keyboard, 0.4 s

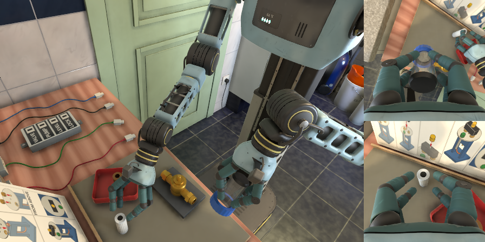R -111 604 297, -34 67 -66, -89 0 45, 35, tips 19 -26 131, 19 24 131, -19 25 130, -19 -25 130. L 137 467 274, -36 91 -23, -87 -23 45, 15, tips 19 15 131, 19 -17 130, -19 -19 131, -19 17 131. Base. Camera 688, 4 68 73, 100 -7 0

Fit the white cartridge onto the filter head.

R> a3 f20 s7 z5 L> x15 index 0 0 1 middle 0 0 1
